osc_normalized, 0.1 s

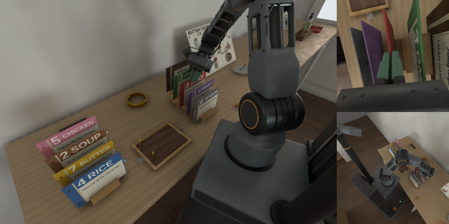R 355 -245 1023, 16 47 -87, 94 -33 0, 2. Base. Camera 134 418 1445, 35 -65 -67, -89 -46 -1

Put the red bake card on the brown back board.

[0.001, -0.001, 0.050, 0.000, 0.000, 0.000, 0.99, 0.000, 0.000, 0.000]
